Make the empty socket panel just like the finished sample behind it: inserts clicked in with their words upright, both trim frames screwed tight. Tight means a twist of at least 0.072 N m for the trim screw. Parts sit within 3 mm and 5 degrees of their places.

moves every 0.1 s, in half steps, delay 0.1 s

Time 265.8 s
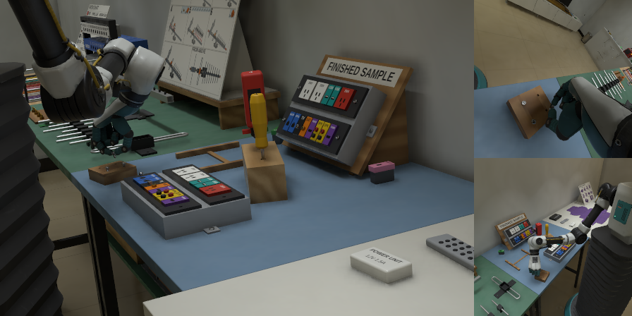C515 R423603683500600500409500542000t517535606i519556608m506544571r490541563l478539557e424554600

R499410498
R499440498
R497476499
hold
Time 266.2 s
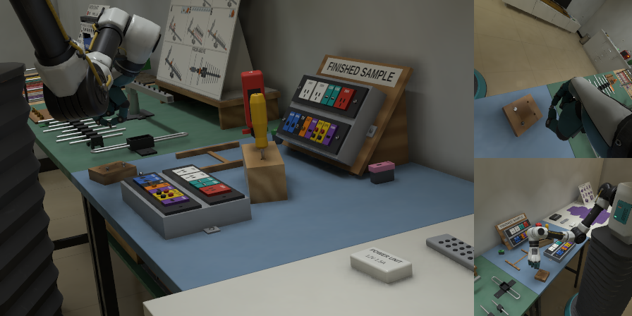C515 R423587683500600500409500542000t517535606i519556608m506544571r490541563l478539557e425553601

hold
hold
B501502498
B503506492
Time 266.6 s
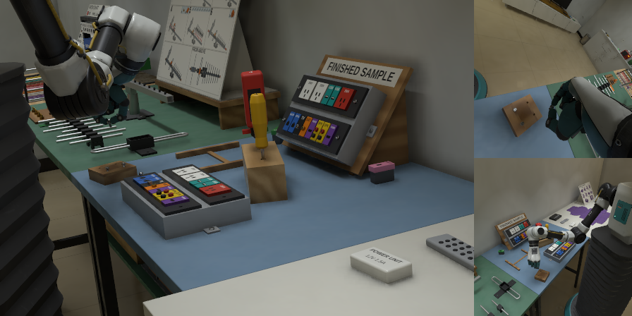C515 R423587683500600500409500542000t517535606i519556608m506544571r490541563l478539557e425553602

B505512482
B509519473
B512526464
B515532456
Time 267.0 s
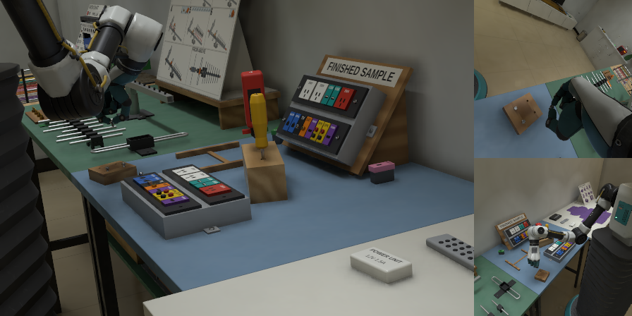C515 R425586683500600500413500549000t517535606i519556608m506544571r490541563l478539557e420553602

B518538447
B520542440
B523546435
B525550429
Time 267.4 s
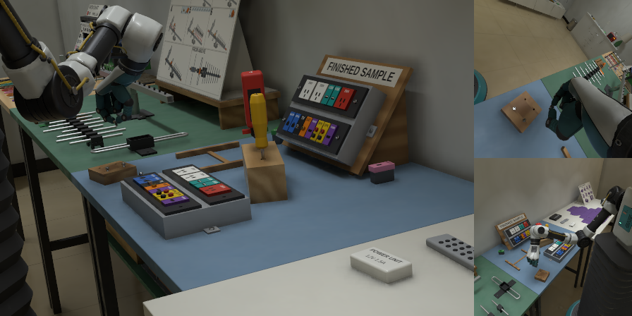C515 R427586682500600500421500562000t517535606i519556608m506544571r490541563l478539557e412553603

B527553425
B528554423
B528555421
B529557418
